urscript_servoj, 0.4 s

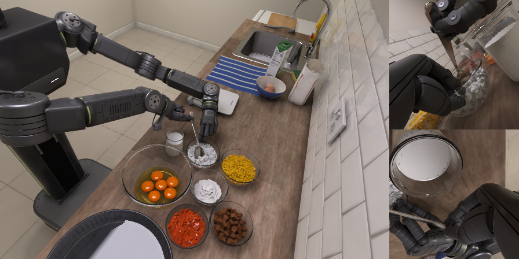R joints 98 0 -110 76 -94 27 76, 593 193 116, 82 50 -27, -50 41 -76, 0, tips 11 34 104, 17 42 105, 5 45 106, -9 36 47, -18 35 43. L joints 56 29 -39 45 121 -68 -86, 657 181 47, 22 -58 -79, -26 74 -61, 0, tips 13 -33 104, 20 -46 106, 5 -46 105, -9 -35 47, -18 -35 43. Torso joints 743. Camera 798 -341 664, -22 65 -73, 90 42 10
servoj([1.7145, 0.0046, -1.9224, 1.3205, -1.6463, 0.4665, 1.3254]) # right
rq_move(255) # right
set_thumb([0.011, 0.034, 0.104]) # right
set_index([0.017, 0.042, 0.105]) # right
set_middle([0.005, 0.045, 0.106]) # right
set_ring([-0.009, 0.036, 0.047]) # right
set_little([-0.018, 0.035, 0.043]) # right
servoj([0.9702, 0.5137, -0.6780, 0.7782, 2.1201, -1.1942, -1.5010]) # left
rq_move(253) # left
set_thumb([0.013, -0.033, 0.104]) # left
set_index([0.020, -0.046, 0.106]) # left
set_middle([0.005, -0.046, 0.105]) # left
set_ring([-0.009, -0.035, 0.047]) # left
set_little([-0.018, -0.035, 0.043]) # left
set_torso([0.743])

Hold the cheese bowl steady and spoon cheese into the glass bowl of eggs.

servoj([1.6860, -0.0705, -1.9523, 1.3126, -1.9504, 0.5866, 1.4792]) # right
set_thumb([0.015, 0.052, 0.097]) # right
set_index([0.017, 0.030, 0.099]) # right
set_middle([0.005, 0.039, 0.102]) # right
servoj([0.9701, 0.5143, -0.6777, 0.7800, 2.1204, -1.1944, -1.5007]) # left
rq_move(255) # left
set_thumb([0.014, -0.044, 0.101]) # left
set_index([0.019, -0.040, 0.103]) # left
set_middle([0.005, -0.041, 0.102]) # left
